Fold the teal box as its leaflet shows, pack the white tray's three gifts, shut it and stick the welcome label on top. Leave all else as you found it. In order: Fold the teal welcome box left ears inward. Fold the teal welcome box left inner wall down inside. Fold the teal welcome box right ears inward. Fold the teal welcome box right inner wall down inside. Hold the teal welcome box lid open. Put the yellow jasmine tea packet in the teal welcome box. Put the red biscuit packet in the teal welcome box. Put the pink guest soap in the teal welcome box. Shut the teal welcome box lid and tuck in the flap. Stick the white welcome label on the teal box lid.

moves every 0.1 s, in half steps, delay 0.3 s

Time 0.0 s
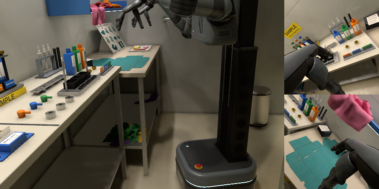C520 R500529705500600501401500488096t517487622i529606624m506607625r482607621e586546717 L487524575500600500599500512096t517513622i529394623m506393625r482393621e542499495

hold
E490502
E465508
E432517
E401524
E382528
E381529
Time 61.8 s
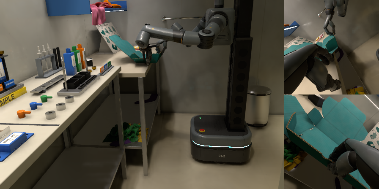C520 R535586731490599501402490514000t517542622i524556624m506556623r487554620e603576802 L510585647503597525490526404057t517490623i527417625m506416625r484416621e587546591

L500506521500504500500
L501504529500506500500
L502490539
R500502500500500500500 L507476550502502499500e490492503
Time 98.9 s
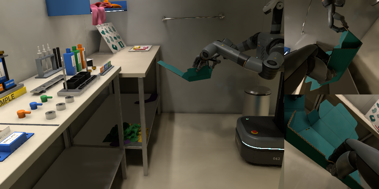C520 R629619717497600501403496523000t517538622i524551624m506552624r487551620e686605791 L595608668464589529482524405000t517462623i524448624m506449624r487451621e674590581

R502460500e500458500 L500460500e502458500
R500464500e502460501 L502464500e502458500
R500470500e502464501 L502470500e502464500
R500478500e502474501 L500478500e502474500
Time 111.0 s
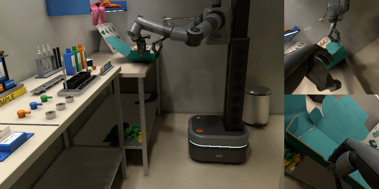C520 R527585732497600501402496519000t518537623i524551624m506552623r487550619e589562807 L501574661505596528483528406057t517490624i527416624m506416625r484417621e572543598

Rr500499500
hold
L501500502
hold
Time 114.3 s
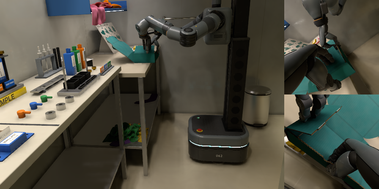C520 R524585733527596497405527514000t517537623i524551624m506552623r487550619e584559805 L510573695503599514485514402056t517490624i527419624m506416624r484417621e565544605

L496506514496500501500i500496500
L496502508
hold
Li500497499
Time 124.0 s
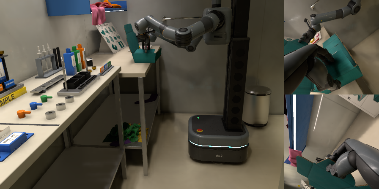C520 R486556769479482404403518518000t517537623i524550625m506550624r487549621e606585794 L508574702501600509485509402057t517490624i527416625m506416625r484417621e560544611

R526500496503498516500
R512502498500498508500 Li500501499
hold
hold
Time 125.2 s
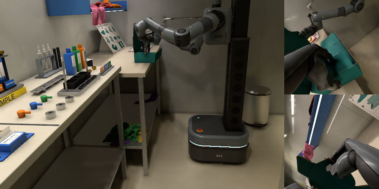C520 R496554767484481403402494518000t517537623i524550625m506550624r487549621e614591788 L508579704501600506481507402057t517490624i527417625m506417624r484417621e558546613

L494518500496500499500m500499501
L496512499
hold
hold
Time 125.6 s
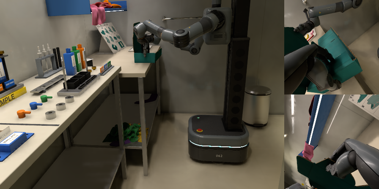C520 R496554767484481403402494518000t517537623i524550625m506550624r487549621e614591788 L506584704501600503481503402057t517490624i527417625m506416625r484417621e557547615

Lm500501500
Li500499500
Lt500498500r500503500
L498504501t500495500r500505500
Rt507538479m500489494 L498506501
L498508501t500496500r500505500
L498508501t500496500r500505500
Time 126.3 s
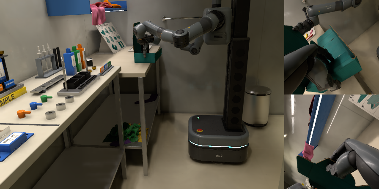C520 R496554768484481403402494518000t517537623i524550625m506550624r487549621e614591788 L506585704501600502481502402057t517490624i527416625m506416625r484417621e557547616

L498508501t500496500r500500499
L498510501r500499500
L500510500t500496500
L500508500
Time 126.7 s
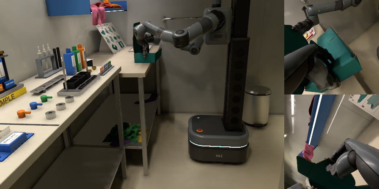C520 R496554768484481403402494518000t517537623i524550625m506550624r487549621e614591788 L506586704501600502481502402052t517485624i527416625m506416625r485423621e557547616

L500508500t500501500m500501500
L500510500t501495499i500503500m500503499r500501500
L499510498i500504500
L499510496
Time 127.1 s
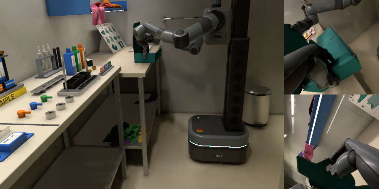C520 R496554768484481403402494518000t517537623i524550625m506550624r487549621e614591788 L506587704501600502481502402049t517481624i527416625m506416625r485421621e557548616

L499510496t500495499m500503500r500501500
L499510496i500503499
L499510496r500502500
L499510496t500497500i500502500m500502500
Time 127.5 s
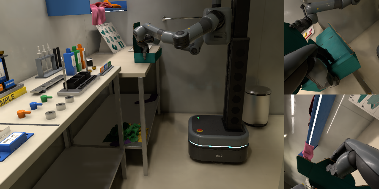C520 R496554768484481403402494518000t517537623i524550625m506550624r487549621e614591788 L505589704501600502481502402044t517479623i527418625m506418624r485421621e558549616

L499508496502498499500t500497500i500502500r500502500
L499508496m500502500r500502500
L498506494502500499500t500497500i500502500m500502500r500502500
L498506494i500502500m500502500r500502500e503496495
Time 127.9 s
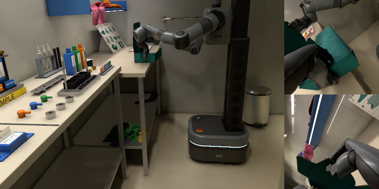C520 R496554768484481403402494518000t517537623i524550625m506550624r487549621e614591788 L505591703501600502481502402039t517476623i526421624m506420624r485422621e558549616

L498506494t500497500i500502500m500502500r500501500e501494496
L498504494502500499500t500497500i500503500m500502500
L498504494m500502500
L498504494t500498500i500503500m500503500
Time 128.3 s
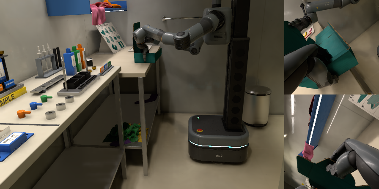C520 R496554768484481403402494518000t517537623i524550625m506550624r487549621e614591788 L505592702501600503481504402035t517474623i526423624m506422624r485424621e559549615

L498502494502500499500t500497500i500503500m500503500
L498502494t500496499i500504500m500503500r500501500
L498502494t501495499i500505500m500504500
L499500496t501495498i500505499m500505499r500501500
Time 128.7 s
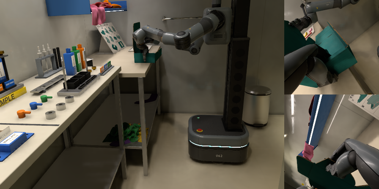C520 R496554768484481403402494518000t517537623i524550625m506550624r487549621e614591788 L505593701501600504481505402030t517471623i526424625m506424624r485424621e559549615

Lt501495499i500506499r500501500
Lt500494499i500506499m500504499r500502500
R500500500500500500500 L500500500t500494498m500504499
Lt500492498i500506499m500505499r500502500
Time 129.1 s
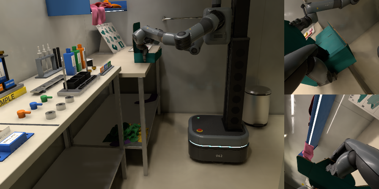C520 R496554767484481403402494518000t517537623i524550625m506550624r487549621e614591788 L505593700502600505481506402023t517466622i526427625m506426625r485425621e560550614

Lt501491497i500507498r500502500
Lt501490497m500505499r500502500
Lt501489496i499508498m500505499r500502500
Lt502488496m500505499r500502500
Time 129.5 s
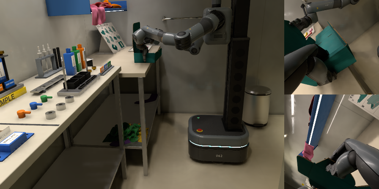C520 R496554767484481403402494518000t517537623i524550625m506550624r487549621e614591788 L505593700502600505481505402019t517465622i526429624m506428624r485427621e560550614

Lt502487496m500505499r500502500
Lt502486496i499508499m500505499r500503499
Lt502485495i499509499m500506499
Lt502484494i499510498m500507498
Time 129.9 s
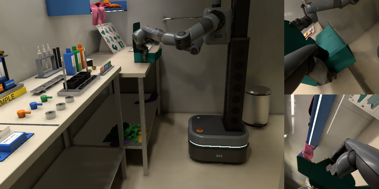C520 R496554767484481403402494518000t517537623i524550625m506550624r487549621e614591788 L505593700502600505481505402018t517464622i526431624m506429624r485428621e560550614

Lt502483493i499511497m500507498r500502500
Lt502481493i499511497m500507498
Lt502481492r500502500
Lt502480492i499511497m500506498r500503500
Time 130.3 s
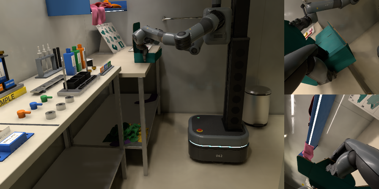C520 R496554768484481403402494518000t517537623i524550625m506550624r487549621e614591788 L505593700502600505481505402014t517463622i525433624m506431624r485430620e560550614

Lt503480491i499511496m500507498
Lt503480491i499511496r500503500
Lt503480491i499511497m500506499r500503500
Lr500503499
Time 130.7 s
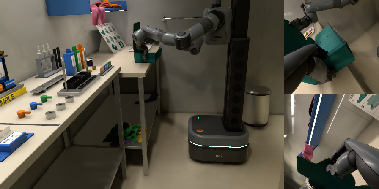C520 R496554768483481403402494518000t517537623i524550625m506550624r487549621e614591788 L505593700502600505481505402007t517459621i525436624m506435623r486433620e560550614

Lt503479489i499512496m500506498r500503499
L500498500t503477488i499513495m500507497r500503499
Lt503476488i499514495m500508497
L499498498t504475487
L499498498i499515495
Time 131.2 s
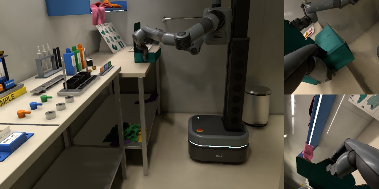C520 R496554768483481403402494518000t517537623i524550625m506550624r487549621e614591788 L505593700502600505481505402004t517457621i525437623m506436624r486435620e560550614

L499498496t504473486m500509497r500503499
Lt504473485i499516494
L499498496t504472484i499517493m500510496r500504499
hold
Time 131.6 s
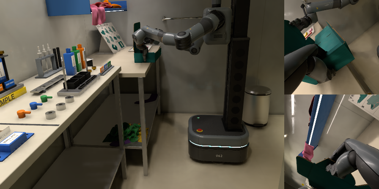C520 R496554768484481403402494518000t517537623i524550625m506550624r487549621e614591788 L505593699502600505481505402003t517457621i525437624m506436624r486435620e560550614

L499500496t505471483i499518493m500511496
Lt505470483i499519493
hold
L501500497
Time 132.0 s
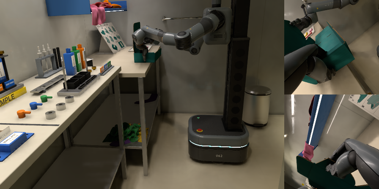C520 R496554767484481403402494518000t517537623i524550625m506550624r487549621e614591788 L504593699502600505481506402003t517457621i525437624m506436624r486435620e560549613

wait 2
R498500501 L499500498500498500500
R493500498500496500500 L499500498500496500500
R489500497500494500500 L499500498500494500500
R484500497502494499500 L499500498500494500500
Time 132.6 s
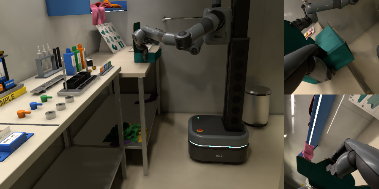C520 R496554767484481403402494518000t517537623i524550625m506550624r487549621e614591788 L504593698502600506481506402003t517456621i525437624m506436624r486435620e560549613

R484500495502494499500 L499500496500492500500
R484500495500492500500 L501500496500492500500
R486500496500494500500 Lt506470482r500506498
R491500497500496500500 L499498498500496500500
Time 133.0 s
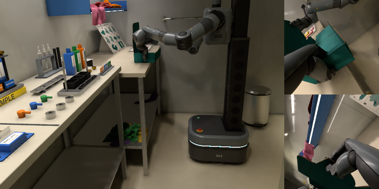C520 R493554767487481403401494514000t517537623i524550625m506550624r487549621e611590788 L504593698501600506484506401003t517456621i525438624m506436624r486435621e561549612

hold
hold
R500500500 L501500502
hold
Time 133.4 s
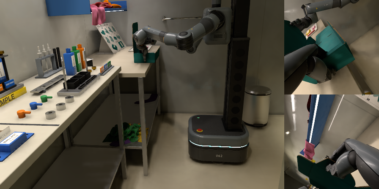C520 R491554766491481402401494510000t517537623i524550625m506550624r487549621e606588789 L504593697501600506488506401003t517456621i525438624m506436624r486435620e562549611

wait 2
Rt504521492i499487494m500495497r500497499 Lt503484493i499510497m500506498r500503499
Rt500499500i500499500m500499500r500499500 Lt500499500i500501500m500501500r500501500
Ri500501500m500501500r500501500 Lt500501500i500499500m500499500r500499500
Rt500499500i500501500m500502500r500502500 Lt500501500i500498500m500498500r500498500
Rt500500499i500503500m500503499r500503500 Lt500501499m500498499r500497500
Rt500499499i501507501m500503500r500503500 Lt500502500i500498500m500497500r500497500
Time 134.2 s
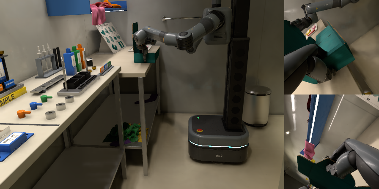C520 R491554766491481402401494510000t517536623i524551625m506550625r487549621e606588789 L504593697501600506488506401004t517458621i525437624m506436624r486435621e562549611

Rt500494499i501515499m500511500r499511500 Lt500515501i501491500m500492500r499492500
Rt500487500i502522499m500514501r499516500 Lt500522501i501486500m500488500r499488500
Rt500484501i502522498m500514500r498519500 Lt500518501i501489500m500491500r499491500
Rt500483500i502519499m500516500r498518500 Lt500510501i500496500m500497500r500497500
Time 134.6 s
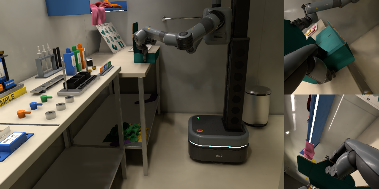C520 R491554766491481402401494510003t517532623i524550625m506553624r487552621e606588789 L504593697501600506488506401010t517460621i525435624m506433624r485432621e562549611

Rt500484500i501516500m500517500r498519500 Lt500504501i500501500m500501500r500502500
Rt500483500i501515501m500519501r498518500 Li500502500
Rt500482500i502516501m500521500r498518500
Rt500483499i502517500m500521499r498517500
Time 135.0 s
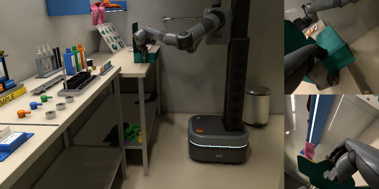C520 R491554766491481402401494510039t517517624i526575624m506569624r485572621e606588789 L504593697501600506488506401041t516480623i526422624m506423624r485421621e562549611

Rt500486498i502515499m500519499r499515500
hold
Ri500505499r499507500
hold
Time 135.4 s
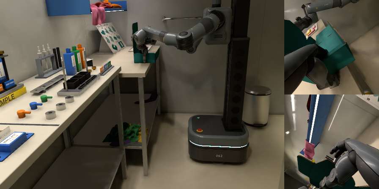C520 R491554766491481402401494510084t517495624i528596625m506595625r483595621e606588789 L504593697501600506489506401042t516482624i526424624m506424624r485423621e562549611

hold
hold
hold
hold
